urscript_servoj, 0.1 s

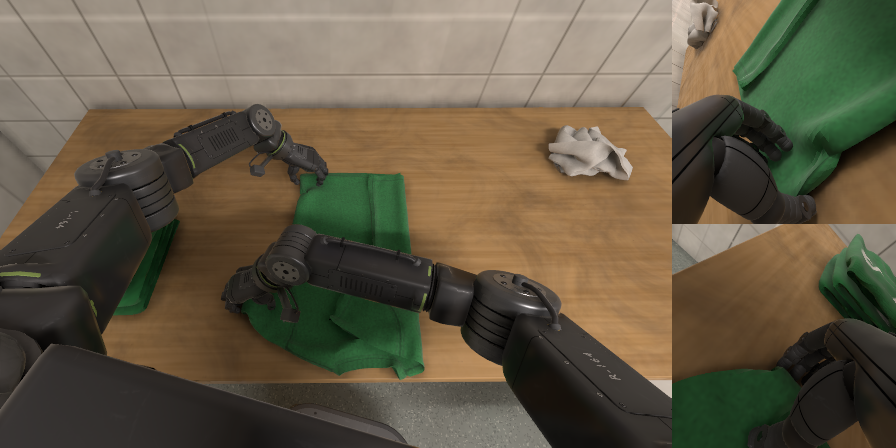R joints 50 -5 -90 83 63 -53 -22, 302 226 813, 0 0 -100, -26 96 0, 51, tips 13 7 105, 18 71 105, 3 71 105, -10 72 102, -23 73 92. L joints 63 31 -78 43 113 -53 -84, 633 219 814, 13 4 -99, -24 97 0, 41, tips 13 -13 104, 18 -66 105, 3 -66 105, -11 -67 102, -23 -69 92. Torso joints 751. Base. Head 14 55. Camera 124 19 1410, 55 14 -82, 24 -97 0
servoj([0.8782, -0.0857, -1.5674, 1.4418, 1.0954, -0.9337, -0.3777]) # right
rq_move(93) # right
set_thumb([0.013, 0.007, 0.105]) # right
set_index([0.018, 0.071, 0.105]) # right
set_middle([0.003, 0.071, 0.105]) # right
set_ring([-0.010, 0.072, 0.102]) # right
set_little([-0.023, 0.073, 0.092]) # right
servoj([1.1027, 0.5340, -1.3660, 0.7592, 1.9705, -0.9272, -1.4633]) # left
rq_move(126) # left
set_thumb([0.013, -0.013, 0.104]) # left
set_index([0.018, -0.066, 0.105]) # left
set_middle([0.003, -0.066, 0.105]) # left
set_ring([-0.011, -0.067, 0.102]) # left
set_little([-0.023, -0.069, 0.092]) # left
set_torso([0.751])
set_base([0.000, 0.000, 0.0000])
set_head([0.2461, 0.9604])

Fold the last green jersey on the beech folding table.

servoj([0.8750, -0.0833, -1.5686, 1.4363, 1.0977, -0.9297, -0.3854]) # right
rq_move(114) # right
set_thumb([0.013, 0.014, 0.105]) # right
set_index([0.017, 0.067, 0.105]) # right
set_middle([0.003, 0.069, 0.105]) # right
set_ring([-0.010, 0.065, 0.102]) # right
set_little([-0.023, 0.067, 0.092]) # right
servoj([1.0983, 0.5250, -1.3639, 0.7438, 1.9713, -0.9269, -1.4733]) # left
rq_move(149) # left
set_thumb([0.013, -0.021, 0.103]) # left
set_index([0.018, -0.063, 0.105]) # left
set_middle([0.003, -0.064, 0.105]) # left
set_ring([-0.011, -0.060, 0.102]) # left
set_little([-0.023, -0.063, 0.092]) # left
set_base([0.000, 0.000, 0.0003])
set_head([0.2478, 0.9604])
